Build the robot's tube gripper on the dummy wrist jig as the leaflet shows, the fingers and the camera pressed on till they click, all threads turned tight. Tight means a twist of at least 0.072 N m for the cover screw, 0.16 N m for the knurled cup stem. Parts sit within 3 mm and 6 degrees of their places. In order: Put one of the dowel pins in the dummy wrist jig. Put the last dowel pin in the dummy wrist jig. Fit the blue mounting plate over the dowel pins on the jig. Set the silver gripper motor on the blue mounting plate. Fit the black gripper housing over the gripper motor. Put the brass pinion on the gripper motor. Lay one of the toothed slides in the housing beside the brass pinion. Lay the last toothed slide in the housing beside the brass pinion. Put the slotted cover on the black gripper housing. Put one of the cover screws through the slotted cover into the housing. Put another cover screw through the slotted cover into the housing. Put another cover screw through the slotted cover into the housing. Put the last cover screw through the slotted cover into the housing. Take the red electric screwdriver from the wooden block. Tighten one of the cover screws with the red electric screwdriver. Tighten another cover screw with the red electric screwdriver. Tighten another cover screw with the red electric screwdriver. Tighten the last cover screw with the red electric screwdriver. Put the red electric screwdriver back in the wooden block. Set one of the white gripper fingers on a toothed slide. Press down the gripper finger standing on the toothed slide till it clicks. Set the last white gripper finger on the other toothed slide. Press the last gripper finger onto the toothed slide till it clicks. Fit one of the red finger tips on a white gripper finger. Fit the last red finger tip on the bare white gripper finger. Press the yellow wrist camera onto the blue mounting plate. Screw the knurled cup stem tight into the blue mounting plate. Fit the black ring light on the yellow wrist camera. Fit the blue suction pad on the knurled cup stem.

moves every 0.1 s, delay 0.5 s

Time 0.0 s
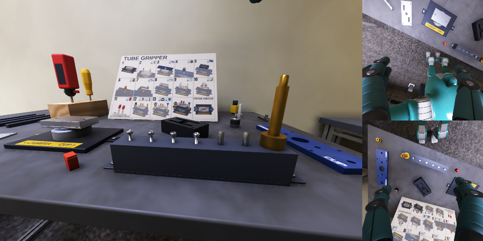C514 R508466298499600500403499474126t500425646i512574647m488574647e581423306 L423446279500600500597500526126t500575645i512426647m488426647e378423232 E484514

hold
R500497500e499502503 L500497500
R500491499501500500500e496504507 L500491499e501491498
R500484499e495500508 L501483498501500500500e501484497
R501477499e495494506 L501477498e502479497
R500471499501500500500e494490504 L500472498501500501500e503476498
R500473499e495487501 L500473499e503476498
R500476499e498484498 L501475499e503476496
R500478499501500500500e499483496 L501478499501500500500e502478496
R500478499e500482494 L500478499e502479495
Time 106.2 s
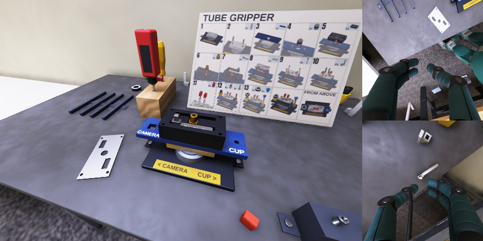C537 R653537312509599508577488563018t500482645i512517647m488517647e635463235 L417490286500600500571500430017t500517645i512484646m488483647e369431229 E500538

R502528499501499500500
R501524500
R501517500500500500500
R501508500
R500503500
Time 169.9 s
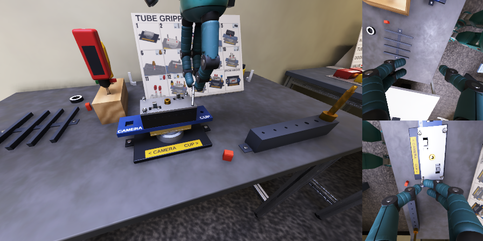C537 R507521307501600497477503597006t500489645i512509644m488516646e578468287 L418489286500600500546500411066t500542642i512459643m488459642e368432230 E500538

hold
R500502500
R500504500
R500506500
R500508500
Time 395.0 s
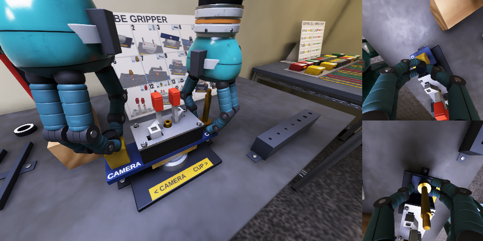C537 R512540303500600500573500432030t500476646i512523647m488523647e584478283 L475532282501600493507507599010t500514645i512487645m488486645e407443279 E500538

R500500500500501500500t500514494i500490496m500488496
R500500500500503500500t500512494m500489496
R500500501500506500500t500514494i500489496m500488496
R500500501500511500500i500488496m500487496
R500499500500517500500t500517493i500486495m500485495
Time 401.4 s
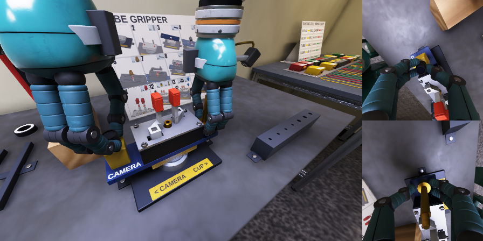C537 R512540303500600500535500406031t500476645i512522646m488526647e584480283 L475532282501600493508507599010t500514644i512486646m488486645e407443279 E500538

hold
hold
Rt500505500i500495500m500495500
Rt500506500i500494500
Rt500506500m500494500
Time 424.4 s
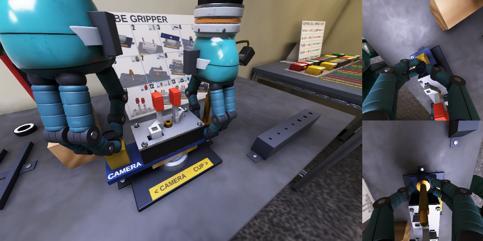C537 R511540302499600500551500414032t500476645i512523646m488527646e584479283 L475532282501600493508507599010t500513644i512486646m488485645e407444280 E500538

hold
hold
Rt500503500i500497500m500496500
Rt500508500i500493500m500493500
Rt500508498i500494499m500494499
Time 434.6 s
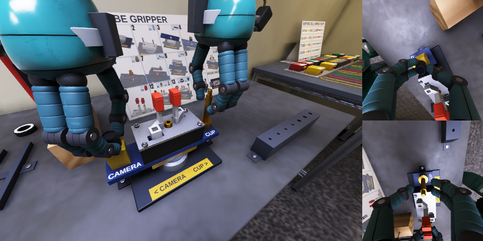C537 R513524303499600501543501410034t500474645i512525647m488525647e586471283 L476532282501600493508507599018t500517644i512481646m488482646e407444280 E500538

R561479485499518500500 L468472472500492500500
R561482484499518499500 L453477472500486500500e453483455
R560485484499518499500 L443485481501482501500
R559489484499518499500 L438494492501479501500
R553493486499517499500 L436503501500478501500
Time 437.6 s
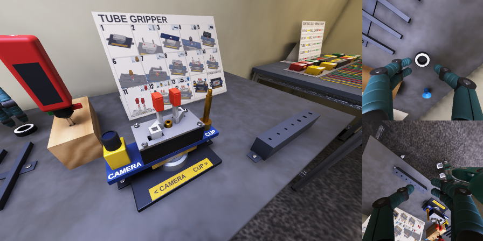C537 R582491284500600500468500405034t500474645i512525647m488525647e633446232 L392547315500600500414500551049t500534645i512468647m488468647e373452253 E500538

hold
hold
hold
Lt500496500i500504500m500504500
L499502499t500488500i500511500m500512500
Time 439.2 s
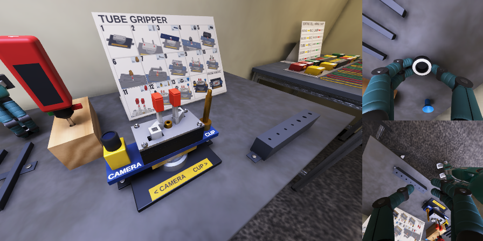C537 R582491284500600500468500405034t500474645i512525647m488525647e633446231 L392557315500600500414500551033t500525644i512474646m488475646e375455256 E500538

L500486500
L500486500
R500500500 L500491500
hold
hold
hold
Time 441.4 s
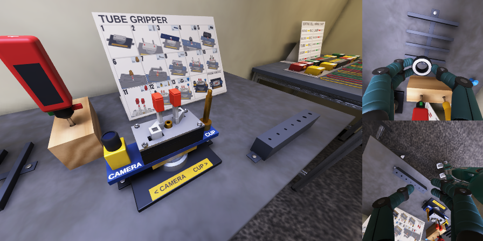C537 R582491284500600500468500405034t500474645i512525647m488525647e633446231 L417529278499600501444499583033t500525645i512474646m488475646e366442231 E500538

L513498498499504499500e513484512
L513498498499503500500e521465513
L512498499500503500500e530458513
L510498498500503500500e532458510
L510497498500503500500e536460509
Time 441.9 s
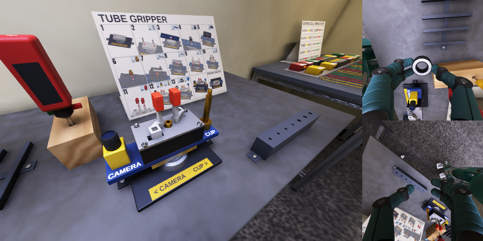C537 R582491284500600500468500405034t500474645i512525647m488525647e633445231 L434525271499600499462500592033t500525645i512474646m488475646e371439243 E500538

L511497498500504500500e538462508
L525496499500508500500e539477517
L545495501500514501500e537495531
L555497507500517500500e543504537
L555499516500518500500
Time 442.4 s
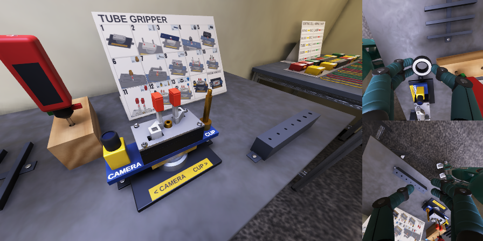C537 R582491284500600500468500405034t500474645i512525647m488525647e633445231 L441524270499600499468501595033t500525645i512474646m488475646e384422249 E500538

L545501523500514500500
L533504526500508499500
L519507522
L509509514500501499500
L503507507
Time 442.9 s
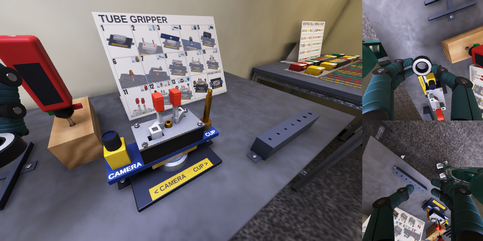C537 R582491284500600500468500405034t500474645i512525647m488525647e633445231 L459522270498600499488501599033t500525645i512474646m488475646e406412261 E500538

L500503503
hold
L500500500
hold
L500501499501500501500
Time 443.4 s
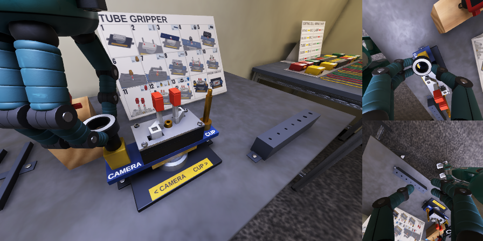C537 R582490284500600500468500405034t500474645i512525647m488525647e633445231 L476524281498600499502501600033t500525645i512474646m488475646e421417272 E500538

L500503499
L500504499
L500504499
L500503500
L500503500
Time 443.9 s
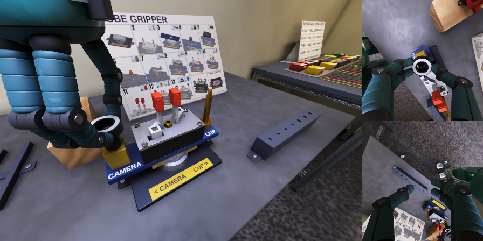C537 R582491284500600500468500405034t500474645i512525647m488525647e633445231 L476525282499600499502501600033t500525645i512474646m488475646e421417273 E500538

L500505500
L500508500
L500509500
L500509500
L500507500
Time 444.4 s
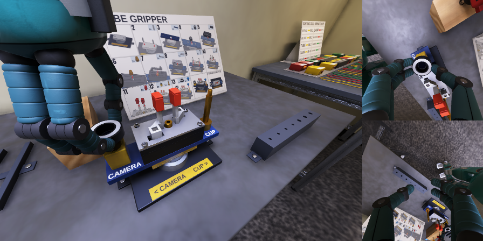C537 R582491284500600500468500405034t500474645i512525647m488525647e633445231 L476527282498600500503500600033t500525645i512474646m488475646e422418273 E500538

L500504500
hold
L500501500i500512497m500507499
hold
hold
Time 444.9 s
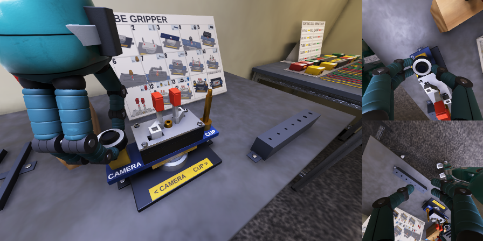C537 R582491284500600500468500405034t500474645i512525647m488525647e633445231 L476532281498600500503500600033t500525645i512474646m488475646e424420275 E500538

Lt500493498i500508498m500504499
L500500500t500498500i500502500m500501500
Lt500501500i500499500m500499500
Lt500502500i500497500m500497500
Lt500503500i500496500m500496500
Lt500506500i500495500m500494500
Lt500507500i500495500m500494500
Lm500495500
hold
L500498501
L500490501
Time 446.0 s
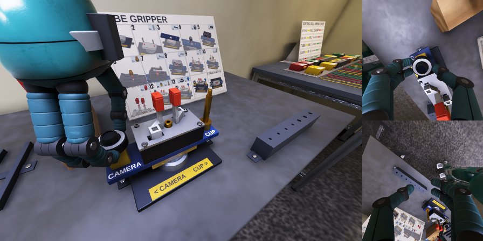C537 R582491284500600500468500405034t500474645i512525647m488525647e633445231 L476532281498600500503500600038t500527645i512471646m488473646e424421276 E500538

L502480503t500501500
L507472512
L511466524500498500500e500489492
L509463537500492500500
L503462546500486500500
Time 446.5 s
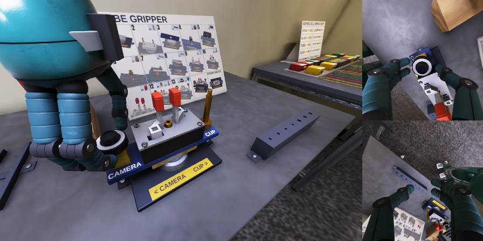C537 R582491284500600500468500405034t500474645i512525647m488525647e633445231 L476532282498600500503500600050t500534645i512467646m488467646e424420275 E500538

L491468551500481500500
L480476553501479500500
L470484553501478499500
L463492551500477500500
L458500548500476500500
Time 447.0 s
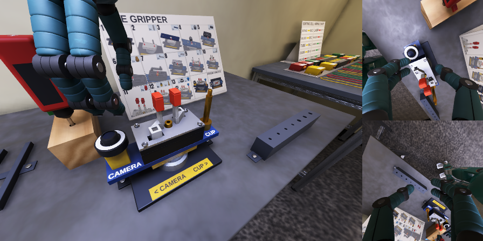C537 R582491284500600500468500405034t500474645i512525647m488525647e633445231 L479516292498600500497500600051t500535645i512467646m488467646e422415271 E500538

L455505545501477500500
L451510541501477500500
L450514537501477500500
L449519531501478500500e493519507
L447523527501479501500
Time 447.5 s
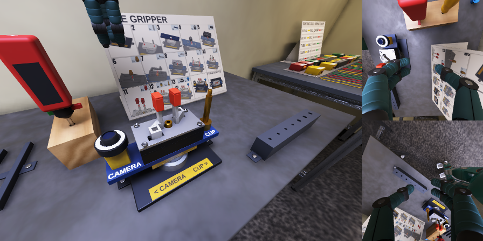C537 R582491284500600500468500405034t500474645i512525647m488525647e633445231 L467504321498600499458500591051t500535645i512467646m488467646e418419273 E500538

L447527520501479501500
L447532514501480500500
L449535505501482500500e479527500
L453537497501484500500e476524496
L462534490501489500500e478517493
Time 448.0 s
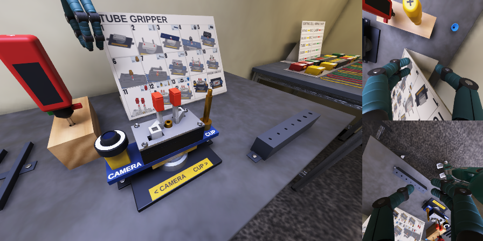C537 R582491284500600500468500405034t500474645i512525647m488525647e633445231 L440510342500600499423501564051t500535645i512467646m488467646e413430277 E500538

L471529486501494501500
L482522488501497501500
L490518491500499500500
L496509495
hold
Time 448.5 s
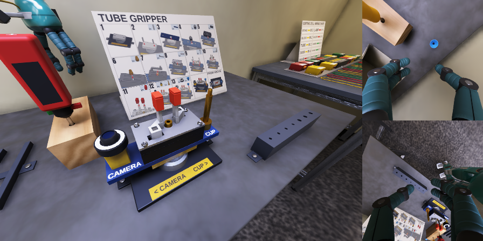C537 R582490284500600500468500405034t500474645i512525647m488525647e633445231 L412528348500600499405500532051t500535645i512467646m488467646e404444278 E500538

hold
hold
L499509501t500497500i500504500m500504500
L498520502t500496500i500505500
L499528502m500504500
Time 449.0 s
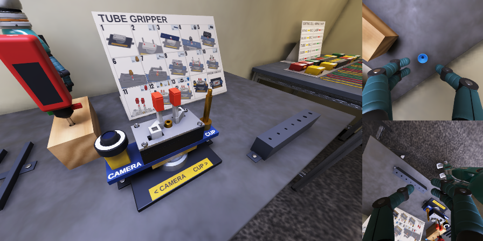C537 R582491284500600500468500405034t500474645i512525647m488525647e633445231 L402540343500600500404500526051t500535645i512467646m488467646e397448275 E500538

L500530501t500496500i500505500m500504500
L499525500t500496500m500504500
L500518501t500500501i500501500m500500501
L500509500t500493499i500506499m500506499
L500503500t500498500i500501500m500501500
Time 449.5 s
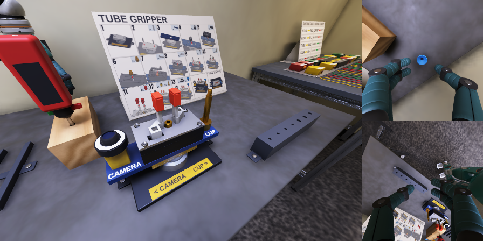C537 R582491284500600500468500405034t500474645i512525647m488525647e633445231 L402544343499600500404500526047t500533645i512469646m488469646e398451276 E500538

Lt500492498i500506499m500507499
Lt500501501i500498501m500499501
Lt500498501i500503501m500503501
Lt500498501i500504500m500504500
Lt500496500i500505500m500505500
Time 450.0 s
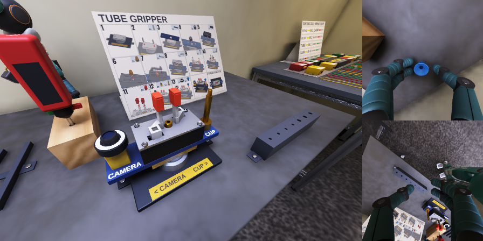C537 R582490284500600500468500405034t500474645i512525647m488525647e633445231 L402555343500600500404500526038t500529645i512474646m488473647e399459279 E500538

L500501500t500495500i500505500m500505500
Lt500495500i500505500m500505500
Lt500496500i500505500m500505500
Lt500495500i500505500m500505500
Lt500496500i500505500m500505500
Lt500496500i500505500m500505500
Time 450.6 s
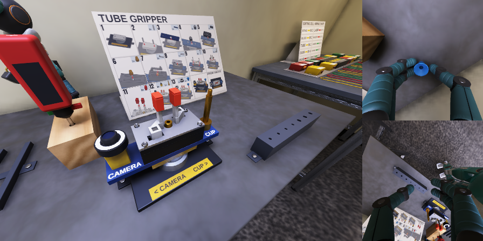C537 R582491284500600500468500405034t500474645i512525647m488525647e633445231 L402555343500600500404500526025t500522645i512480646m488480647e399459279 E500538

Lt500495500i500505500m500505500
Lt500498500i500505500m500505500
Lt500499500i500501500m500501500
Lt500496498i500503498m500503498
Lt500493497i500505497m500505497
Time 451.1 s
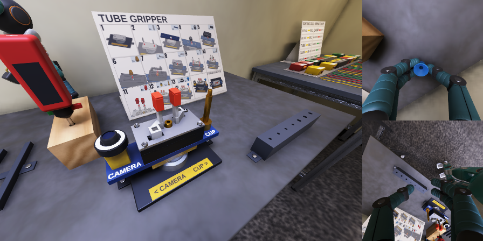C537 R582491284500600500468500405034t500474645i512525647m488525647e633445231 L402556343500600500404500526011t500515645i512487647m488487647e399459279 E500538

L500499500
L500497500i500505498
L500494500
L500491500t500494498
L500488500m500504499
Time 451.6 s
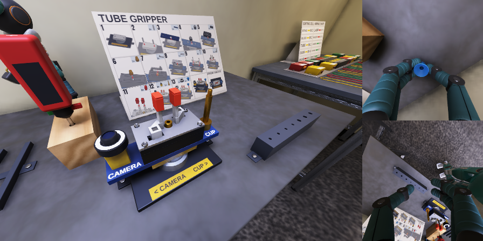C537 R582491284500600500468500405034t500474645i512525647m488525647e633445231 L402556343500600500404500526008t500514646i512489647m488489647e399459279 E500538

L500486500
L500487500
L500492500
hold
L500500500
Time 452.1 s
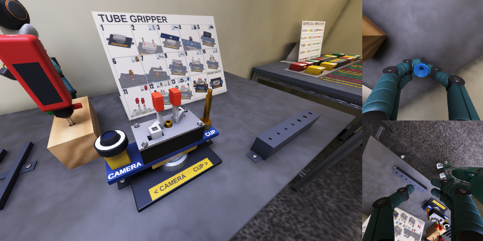C537 R582490284500600500468500405034t500474645i512525647m488525647e633445231 L402553343499600500404499526006t500513645i512490646m488490646e399458278 E500538

hold
L501498500
L502489502
L503479504
L506466506500502500500
L511457507499504500500
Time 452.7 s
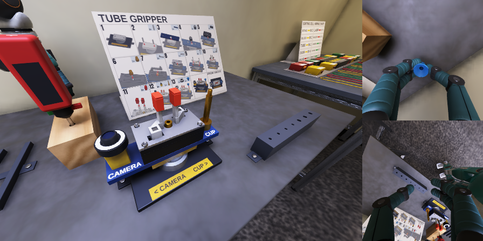C537 R582491284500600500468500405034t500474645i512525647m488525647e633445231 L402548343499600500404500526006t500513645i512490646m488490646e398454277 E500538

L519450507499510500500
L528447505499517500500
L536449501499523499500
L543454497499527499500e515474499
L549461494499530500500
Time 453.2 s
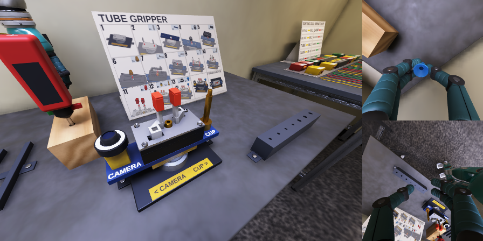C537 R582490284500600500468500405034t500474645i512525647m488525647e633445231 L404536345500600500404500528006t500513645i512490646m488490646e399450277 E500538

L554468490499531500500
L557476487499532500500
L559481485499532500500
L560487483498533500500
L561492481498533500500
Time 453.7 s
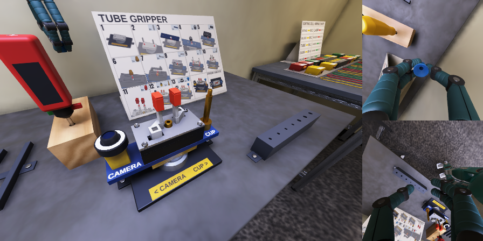C537 R582491284500600500468500405034t500474645i512525647m488525647e633445231 L423509346500600499423501563006t500513645i512490646m488490646e405436276 E500538

L561497479499533500500e528493506
L561501478499533500500e530494505
L559505476499533500500
L558508475499534500500
L557511474499534501500
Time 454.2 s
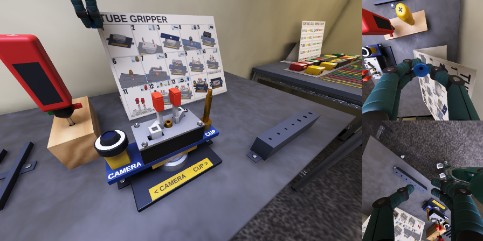C537 R582490284500600500468500405034t500474645i512525647m488525647e633445231 L455498338498600497475503597006t500513645i512489646m488490646e415428277 E500538

L555515471499534501500
L551520469500534501500
L546523468500534500500
L534524469499528500500
L522524472500520500500e516505501
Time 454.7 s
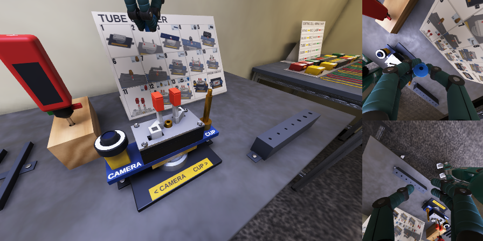C537 R582491284500600500468500405034t500474645i512525647m488525647e633445231 L488500324495600497538504592006t500513645i512489646m488490646e432426280 E500538

L510521480500511500500
L502516489
L499509496
hold
hold
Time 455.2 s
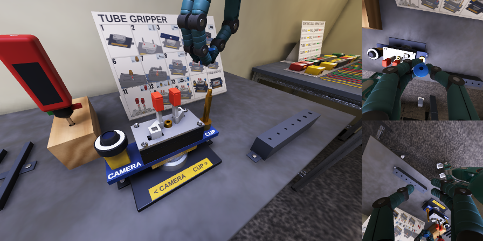C537 R582491284500600500468500405034t500474645i512525647m488525647e633445231 L512512307493600500584506555006t500513645i512489646m488490646e448431283 E500538

L500500500
L500501500
L500502499499500500500
L501503499
L501502499499500501500
hold
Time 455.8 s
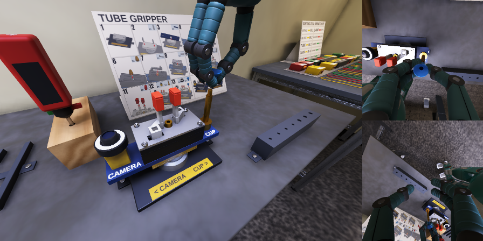C537 R582490284500600500468500405034t500474645i512525647m488525647e633445231 L514517303493600501587506549006t500513645i512489646m488490646e451432283 E500538

L500500500500500500500
hold
hold
L500500500501500499500
L499501500
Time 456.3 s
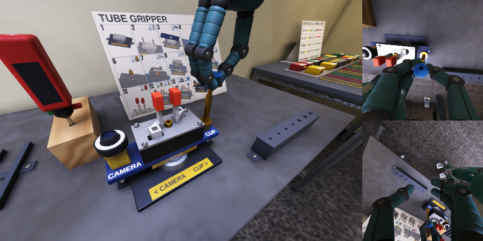C537 R582490284500600500468500405034t500474645i512525647m488525647e633445231 L514518302492600499587508549006t500513645i512489646m488490646e451433283 E500538

L499502500
L500503500
L500503500
L500504500501500500500
L500506500
L500507500
L500505500
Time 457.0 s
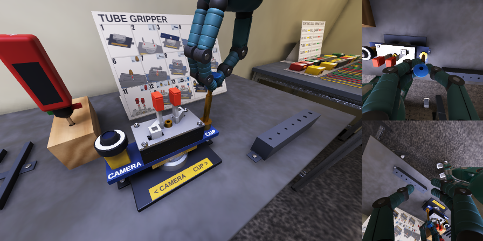C537 R582490284500600500468500405034t500474645i512525647m488525647e633445231 L514519302493600500587506549006t500513645i512489646m488490646e451433283 E500538

L500503500
hold
hold
L500500500t500495498i500503499m500503499
L500499500t500498500i500501500m500501500
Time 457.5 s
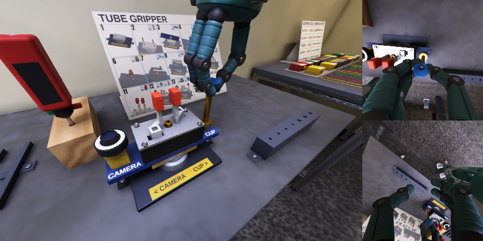C537 R582490284500600500468500405034t500474645i512525647m488525647e633445231 L514521302493600501587506549006t500513645i512489646m488490646e451434284 E500538

Lt500501500i500499500m500499500
Lt500502500i500498500m500498500
L500500500t500503500i500497500m500496500
Lt500504500i500496500m500495500
Lt500512500i500488500m500486500
Li500488500
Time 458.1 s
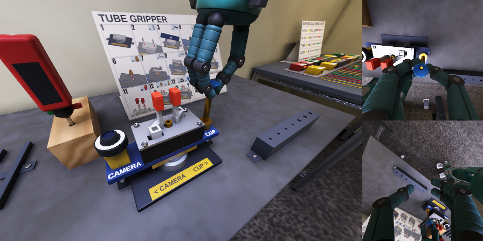C537 R582490284500600500468500405034t500474645i512525647m488525647e633445231 L514522302493600501587506549007t500513645i512489647m488490647e451435284 E500538

hold
hold
hold
hold
hold
